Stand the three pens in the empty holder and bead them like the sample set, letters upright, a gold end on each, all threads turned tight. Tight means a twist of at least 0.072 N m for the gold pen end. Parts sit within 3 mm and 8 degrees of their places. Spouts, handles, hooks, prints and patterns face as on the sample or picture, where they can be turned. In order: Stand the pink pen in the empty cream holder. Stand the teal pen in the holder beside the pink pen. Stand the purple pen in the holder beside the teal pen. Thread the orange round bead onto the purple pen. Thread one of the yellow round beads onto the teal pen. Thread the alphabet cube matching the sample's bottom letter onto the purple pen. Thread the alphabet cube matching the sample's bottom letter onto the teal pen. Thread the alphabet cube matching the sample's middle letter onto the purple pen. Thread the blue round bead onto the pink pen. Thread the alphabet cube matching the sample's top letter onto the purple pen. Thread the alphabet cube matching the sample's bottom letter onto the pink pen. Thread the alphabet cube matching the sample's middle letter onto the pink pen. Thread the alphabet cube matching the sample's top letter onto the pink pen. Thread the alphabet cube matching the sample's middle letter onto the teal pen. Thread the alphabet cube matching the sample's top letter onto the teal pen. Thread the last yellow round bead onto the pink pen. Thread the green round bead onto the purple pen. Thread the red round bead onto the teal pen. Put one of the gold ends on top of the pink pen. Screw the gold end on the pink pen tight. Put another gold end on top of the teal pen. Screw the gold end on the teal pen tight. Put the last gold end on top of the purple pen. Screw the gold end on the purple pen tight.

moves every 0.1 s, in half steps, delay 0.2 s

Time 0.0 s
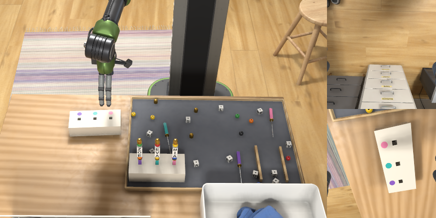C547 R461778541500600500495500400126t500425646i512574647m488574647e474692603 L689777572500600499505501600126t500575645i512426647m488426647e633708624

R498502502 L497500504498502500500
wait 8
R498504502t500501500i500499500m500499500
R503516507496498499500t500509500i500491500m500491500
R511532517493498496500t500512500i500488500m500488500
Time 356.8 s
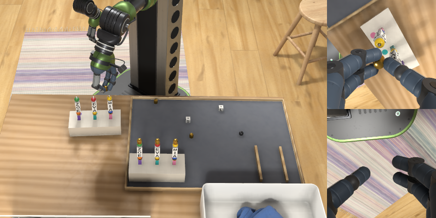C547 R428865716499600500438500421027t500477645i512522647m488522647e426729728 L459772535500600500445500417003t500510645i512492646m488489647e501726629

L504504501
L506506499
L509508498
L509510498
L509510498
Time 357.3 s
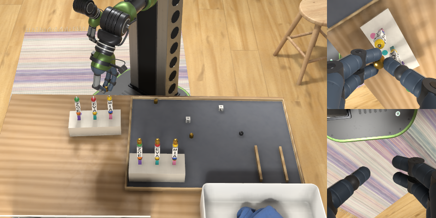C547 R428865716499600500438500421027t500477645i512522647m488522647e426729728 L460773535500600500444500417003t500510645i512492646m488489647e501727629

L509510498498500498500
L508510500
L508510500
L506510501
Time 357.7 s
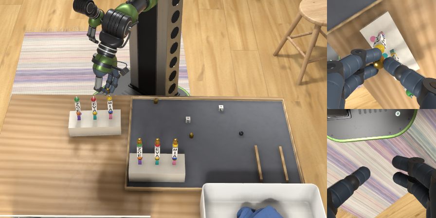C547 R428865716499600500438500421027t500477645i512522647m488522647e426729728 L461774534500600500444500417003t500510645i512492646m488489647e501727629

L504510501
L502510502
L500510502
L500510502
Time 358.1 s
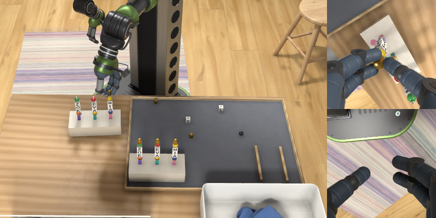C547 R428865716499600500438500421027t500477645i512522647m488522647e426729728 L462776534501600500444500417003t500510645i512492646m488489647e502727629

L500510502
L502510502
L502508502
L502506502
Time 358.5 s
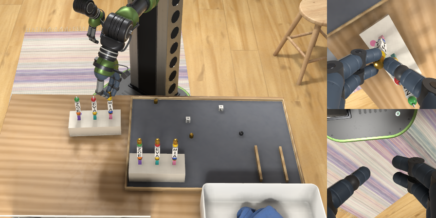C547 R428865716499600500438500421027t500477645i512522647m488522647e426729728 L462778534501600500444500417003t500510645i512492646m488489647e502727629

hold
L500500500
hold
hold
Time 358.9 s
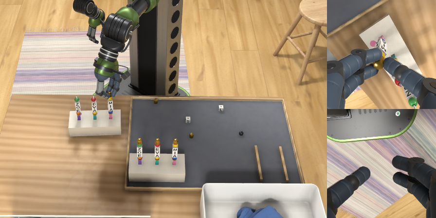C547 R428865716499600500438500421027t500477645i512522647m488522647e426729728 L462778534501600499444500417003t500510645i512492646m488489647e502727629

L502502502
hold
hold
hold
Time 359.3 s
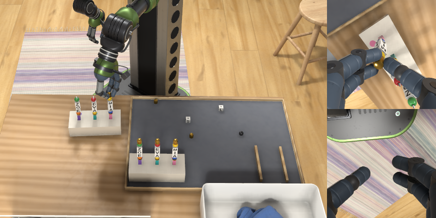C547 R428865716499600500438500421027t500477645i512522647m488522647e426729728 L462778533501600500444500417003t500510645i512492646m488489647e501727629

L498502500
hold
L496502497502500502500
L496502497502506502500
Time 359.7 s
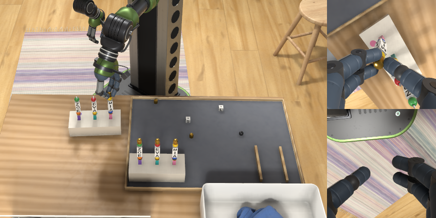C547 R428865716499600500438500421027t500477645i512522647m488522647e426729728 L462778534501600500444500417003t500510645i512492646m488489647e501727629

L496502499502540500500
L498502502500580500500
L499502504500606500500
L499502504500616502500
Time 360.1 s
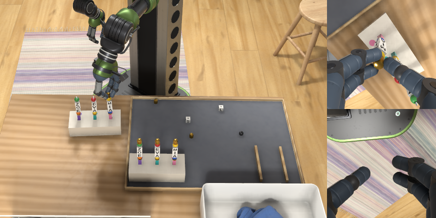C547 R428865716499600500438500421027t500477645i512522647m488522647e426729728 L461778533501600501433501425003t500510645i512492646m488489647e501726628

L500502502500618502500
L500502502500618502500
L499502504500618502500
L501502504500618502500
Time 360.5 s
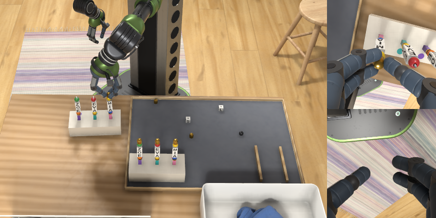C547 R428865716499600500438500421027t500477645i512522647m488522647e426729728 L461778534501600500401501487003t500510645i512492646m488489647e501724620

L501502504502618500500
L501502504502612500500
L501500504502580500500t500496498i500502499m500504498
L501500504502536500500t500502500i500497500m500499499
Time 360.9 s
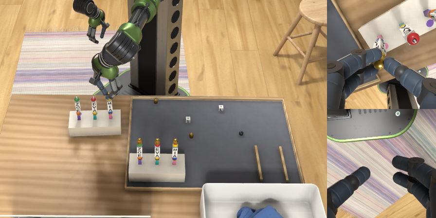C547 R428865716499600500438500421027t500477645i512522647m488522647e426729728 L461778534500600500418501558003t500510645i512492646m488489647e498719609

L500500502500474500500t500505501i500493501m500496500
L500500500500420500500t500505501i500493501m500495500
L500500498500388500500t500505500i500493501
L500500500500378500500t500502500i500497500
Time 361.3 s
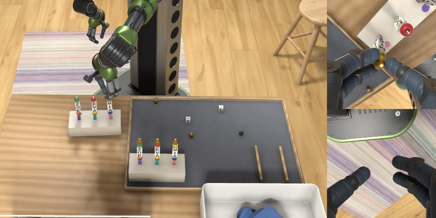C547 R428865716499600500438500421027t500477645i512522647m488522647e426729728 L461778534500600500427500568009t500514645i512488646m488487646e496716604

L498500500500376500500
L498502500498376502500i500501500m500501500
L500502498498376502500m500501500
L502500498498376500500
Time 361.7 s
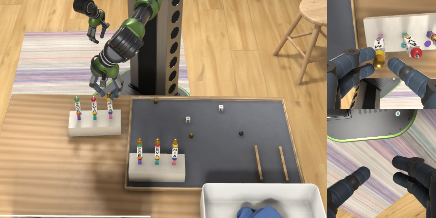C547 R428865716499600500438500421027t500477645i512522647m488522647e426729729 L461778534501600501400501499015t500517645i512484646m488484646e500722615

L502500498498376500500
L500500500498384500500t500496500i500504500m500504500
L500502500498422502500t500495500i500505500
L500502502498474502500i500505500m500505500
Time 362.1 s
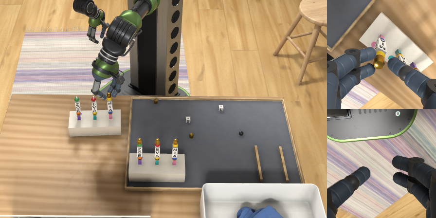C547 R428865716499600500438500421027t500477645i512522647m488522647e426729728 L461778533501600501430501429014t500516645i512485646m488485646e501726626

L500504502500536500500t500495500i500505500m500505500
L499504504500582500500t500499500i500501500m500501500
L499502504500610500500t500497499i500502499m500502499
L499502504500618502500t500494497i500505498m500504498
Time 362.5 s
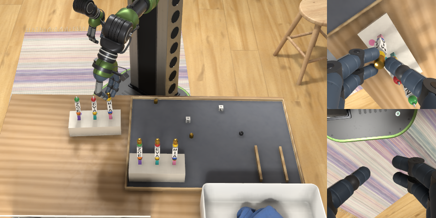C547 R428865716499600500438500421027t500477645i512522647m488522647e426729728 L461778533500600501436501423006t500512646i512489647m488489647e501726628

L497502504500622502500t500491496i500507497m500505498
L499502504500622502500t500492496m500505498
L499500504500620502500t500492497i500507497m500506498
L501500504500620502500
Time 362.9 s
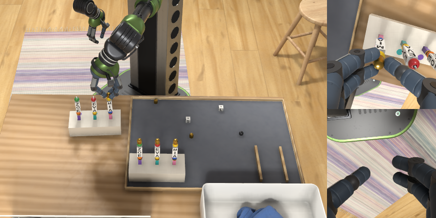C547 R428865716499600500438500421027t500477645i512522647m488522647e426729728 L461779534501600500401501486004t500511645i512490646m488490646e501724621

L501500504502620500500
L501500504502614500500t500494498i500505498m500505498
L501500504502582500500t500498499i500502499m500501499
L500498502502538500500t500501500i500499500m500499500
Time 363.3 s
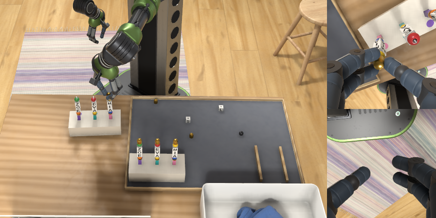C547 R428865716499600500438500421027t500477645i512522647m488522647e426729728 L461779534500600500418500557004t500511645i512490646m488490646e498719609

L500500502500474500500t500502500i500498500m500498500
L500500500498420500500t500503500i500497500m500497500
L500500500498388500500m500497500
L500500500500378500500i500498500
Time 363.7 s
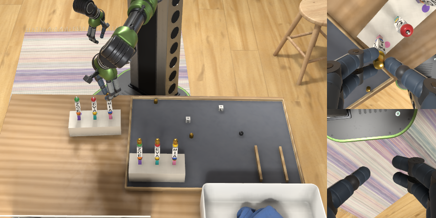C547 R428865716499600500438500421027t500477645i512522647m488522647e426729728 L461778534500600500427500568007t500513645i512488647m488488646e496716604

L500500500500376502500t500501500i500498500
L498502498500376502500t500501500m500499500
L500500498498376500500t500502500
L500500498498376500500
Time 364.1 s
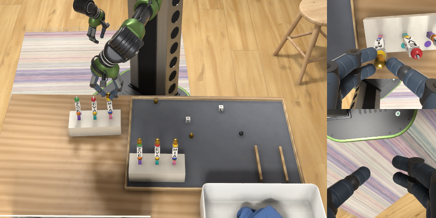C547 R428865716499600500438500421027t500477645i512522647m488522647e426729729 L461778534501600501400501499012t500515645i512486647m488486646e500722615

L502500500498376500500
L500500500498384502500t500496500i500504500m500504500
L500500500498422502500i500505500
L500502500498472502500t500496500i500505500m500504500
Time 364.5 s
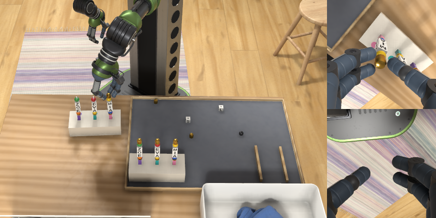C547 R428865716499600500438500421027t500477645i512522647m488522647e426729728 L461778533501600501430501429014t500516645i512485647m488485646e501726626

L499504504500536500500t500496500i500505500m500505500
L499504504500584500500t500501500i500500499
L499502504500610500500t500499500i500502499m500500499
L499502504500618502500t500496498i500504498m500501499
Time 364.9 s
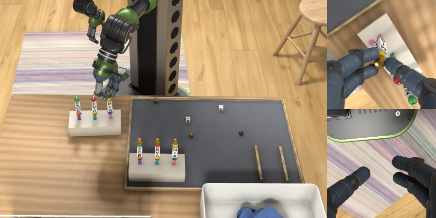C547 R428865716499600500438500421027t500477645i512522647m488522647e426729728 L461778533500600501436501423006t500512646i512489647m488490647e501726628

L497500504500620502500t500491497i500507498m500502499
L499500504500620502500t500491496i500508497m500504499
L499500504500620502500
L501500504500620502500i500509497m500505498
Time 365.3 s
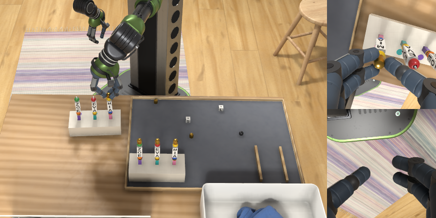C547 R428865716499600500438500421027t500477645i512522647m488522647e426729728 L461779534501600500401501485005t500511645i512489647m488491646e501724621

L501498504500622500500
L501498504502614500500
L499498504502578500500
L500498502502538500500
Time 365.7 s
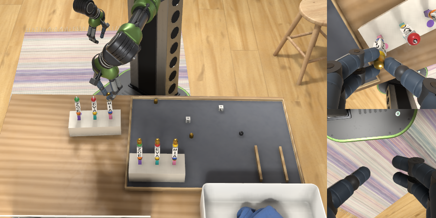C547 R428865716499600500438500421027t500477645i512522647m488522647e426729728 L461779534500600499418500557004t500511645i512489647m488491646e498719609

hold
L502500502
hold
hold
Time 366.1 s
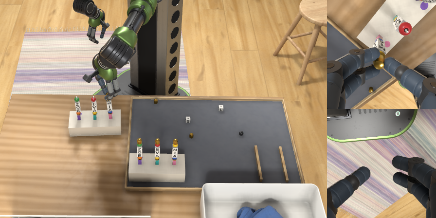C547 R428865716499600500438500421027t500477645i512522647m488522647e426729728 L461778534500600501435500576004t500511645i512489647m488491646e496716604

hold
L500500502500504500500t500495498i500505498m500502499
L500500502500500500500t500499500i500501500m500501500
L500500500498464500500t500501500i500499500m500499500
L500500500498418500500t500502500i500498500m500497500
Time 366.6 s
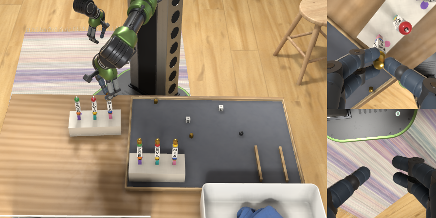C547 R428865716499600500438500421027t500477645i512522647m488522647e426729728 L461778534500600501435500576004t500511645i512489647m488491646e496716603

L500500500500388500500t500503500i500497500m500496500
L500500500500378500500m500497500
L500500500500376502500
L498502500498376502500i500498500m500498500
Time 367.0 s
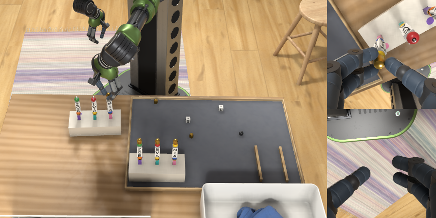C547 R428865716499600500438500421027t500477645i512522647m488522647e426729728 L461778534501600500411501546009t500513645i512487647m488489646e498719609

L500502500498376500500t500501500
L500500498498376500500i500499499
L502500498498376500500m500498500
L500500498498384502500t500496501i500505500m500503501
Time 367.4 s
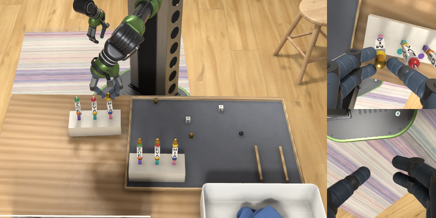C547 R428865716499600500438500421027t500477645i512522647m488522647e426729728 L461779533501600501405501470012t500515645i512485647m488486646e501724621

L500500500498424502500t500496500
L500502502498474502500t500495500
L499502504500536500500t500494500i500506500m500506500
L499502504500582500500t500499499i500502499m500502499
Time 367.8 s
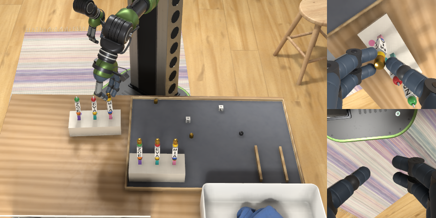C547 R428865716499600500438500421027t500477645i512522647m488522647e426729728 L461778533500600501446500416009t500513646i512487647m488487647e501726628

L499502504500610500500t500496498i500504498m500504498
L499502504500618502500t500493496i500506497m500506497
L497502504500620502500m500505498
L499500504500620502500t500492497m500505498
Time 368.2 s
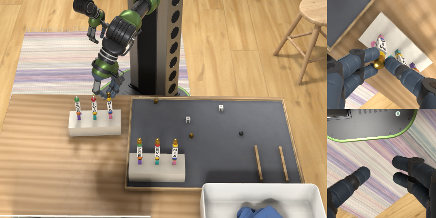C547 R428865716499600500438500421027t500477645i512522647m488522647e426729728 L461779533501600501418501442006t500512646i512489647m488489647e501726626

L499500504500620502500i500507497
L501500504500620500500m500506498
L501500504502620500500
L501500504502614500500t500495498i500505498m500504498
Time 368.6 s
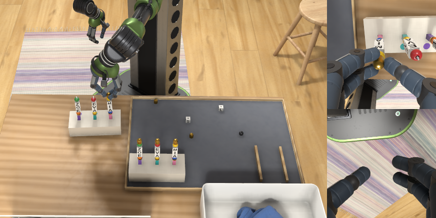C547 R428865716499600500438500421027t500477645i512522647m488522647e426729728 L461779534500600500401500513004t500511645i512490647m488490646e500722615

L501498504502582500500t500498499i500502499m500501499
L500498502502538500500t500501500i500499500m500499500
L500498502500474500500t500502500i500498500m500498500
L500500500500422500500t500503500i500497500m500497500
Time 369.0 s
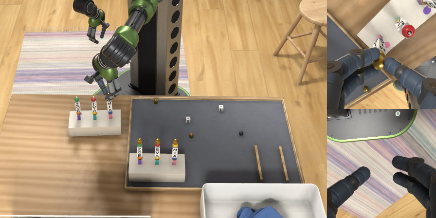C547 R428865716499600500438500421027t500477645i512522647m488522647e426729728 L461779534500600500432500573004t500511645i512489647m488489646e496716604

L500500500500388500500t500503500i500497500m500497500
L500500500500378500500m500497500
L500500500498376500500
L498502500498376500500t500501500
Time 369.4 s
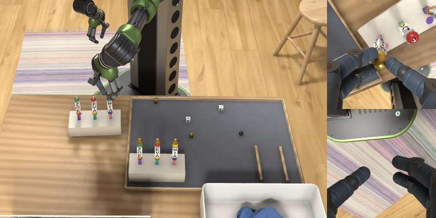C547 R428865716499600500438500421027t500477645i512522647m488522647e426729729 L461778534501600501411500546010t500514645i512486647m488487646e498719609

L500502498498376500500t500501500
L500500498498376502500
L502500498498376502500
L502500500498384502500t500496500i500505500m500504500
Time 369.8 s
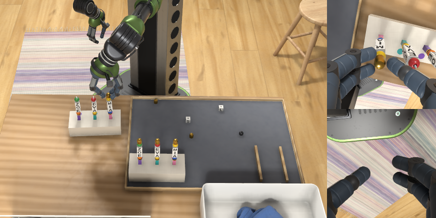C547 R428865716499600500438500421027t500477645i512522647m488522647e426729728 L461779533501600501405501470013t500516645i512485647m488485646e501724621

L500500500498422502500
L500502502498474500500t500496500i500506500m500504500
L498502502500536500500t500496500i500506500m500505500
L499504504500582500500t500499500i500501500m500501500
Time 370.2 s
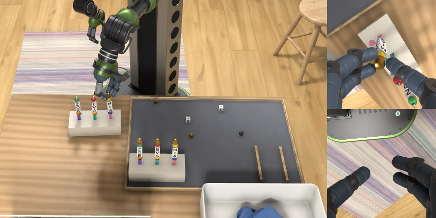C547 R428865716499600500438500421027t500477645i512522647m488522647e426729728 L461778533500600501446500416009t500513645i512488647m488487646e501726628

L499502504500610500500t500497499i500503499m500502499
L499502504500618500500t500494497i500505497m500504498
L497500504500620502500t500491496i500507496m500506497
L499500504500620502500i500506497
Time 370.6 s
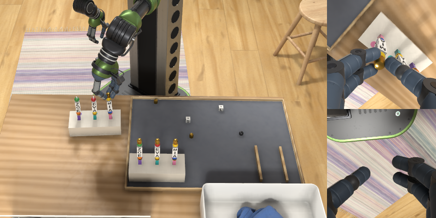C547 R428865716499600500438500421027t500477645i512522647m488522647e426729728 L461779533501600501419501442006t500512646i512490647m488489647e501726625

L499500504500622502500i500506498m500506498
L501500504500622502500
L501500504502620502500i500506498
L501500504502614500500t500494498i500505498m500505498
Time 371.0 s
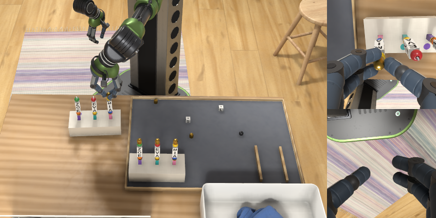C547 R428865716499600500438500421027t500477645i512522647m488522647e426729728 L461779534501600500401501514004t500511645i512491646m488489646e500722615

L501498504502582500500t500498499i500501499m500502499
L499498504502538500500t500501500i500499500m500499500
L500498502500474500500t500502500i500498500m500498500
L500500500500420500500t500503500i500497500m500497500
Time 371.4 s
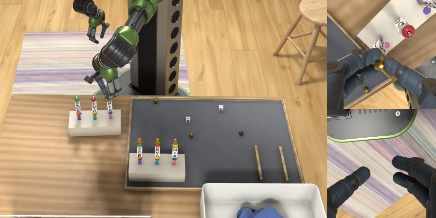C547 R428865716499600500438500421027t500477645i512522647m488522647e426729728 L461779534500600500432500574004t500511645i512491647m488489646e496716604

L500500500500388500500t500503500m500497500
L500500500500376500500i500498500
L500500500500376500500i500497500m500499500
L500502500498376500500i500497500
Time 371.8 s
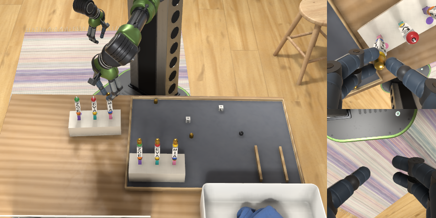C547 R428865716499600500438500421027t500477645i512522647m488522647e426729729 L461779534500600500411500546010t500514645i512488647m488486646e498719609

L500502498498376500500t500501500
L500500498498376500500
L502500498498376502500
L500500500498384502500t500497500i500505500m500504500
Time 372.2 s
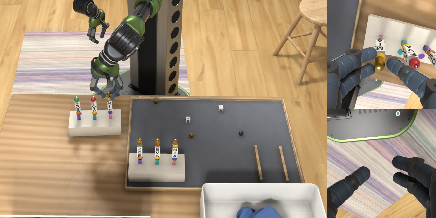C547 R428865716499600500438500421027t500477645i512522647m488522647e426729728 L461779533501600501405501470013t500515645i512485647m488485646e501724621

L500500500498422502500t500496500
L498500502498474500500i500505500m500504500
L500502502500536500500t500496500i500506499m500505500
L499504504500582500500t500501500i500501500m500505500
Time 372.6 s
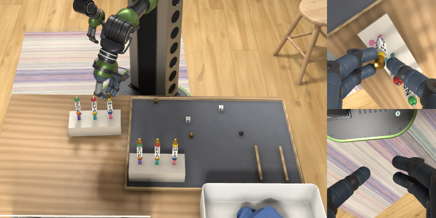C547 R428865716499600500438500421027t500477645i512522647m488522647e426729728 L461778533500600501446500416009t500514645i512488647m488487646e501726628

L499502504500610500500t500498499i500502499m500501499
L499502504500618502500t500495497i500504498m500502498
L497502504500622502500t500491496i500506497m500503498
L499500504500620502500i500507497
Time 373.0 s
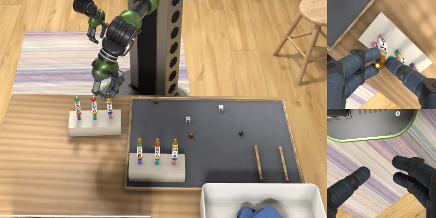C547 R428865716499600500438500421027t500477645i512522647m488522647e426729728 L461779533501600501419501442007t500514645i512490647m488491647e501726625

L499500504500620502500m500504499
L501500504500620502500
L501500504502620500500
L501500504502614500500m500504498
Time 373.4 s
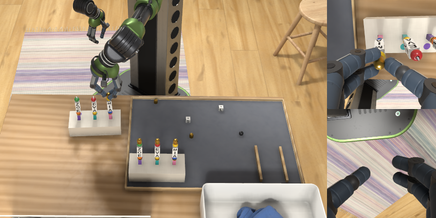C547 R428865716499600500438500421027t500477645i512522647m488522647e426729728 L461779534501600500401501513004t500512644i512491646m488490646e500722615

L501498504502578500500
L499498504502538500500
hold
L500500502500502500500
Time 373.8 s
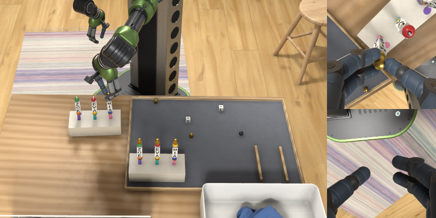C547 R428865716499600500438500421027t500477645i512522647m488522647e426729728 L461779534500600500431500573004t500512644i512491646m488490646e496716604

L502500502
hold
Lt500495498i500505498m500503499
L500500502500504500500t500498500i500502500m500501500
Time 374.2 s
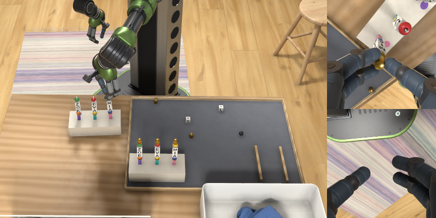C547 R428865716499600500438500421027t500477645i512522647m488522647e426729729 L461779534500600501435499576004t500512644i512491646m488490646e496716603

L500500502500500500500t500501500i500499500m500499500
L500500500498464500500t500502500i500498500m500498500
L500502500498418500500t500502500i500498500m500498500
L500500500500388500500m500498500
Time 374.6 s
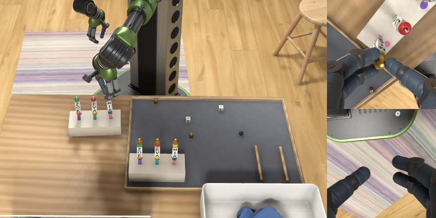C547 R428865716499600500438500421027t500477645i512522647m488522647e426729728 L461778534500600501435500576006t500513645i512489647m488490646e496716603

L500500500500378500500i500499500
L500500500500376500500
L500502500498376500500i500497500m500499500
L500500500498376502500t500501500m500498500
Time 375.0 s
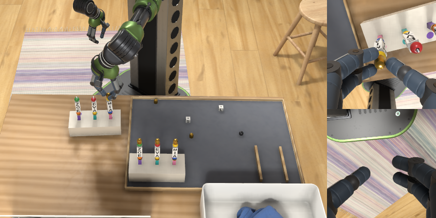C547 R428865716499600500438500421027t500477645i512522647m488522647e426729728 L461779534501600501402501518009t500514645i512488647m488487646e499721612

L500500498498376502500
L502500498498376502500t500502501
L500500498498384500500t500497501i500505500m500503501
L500500500498422500500
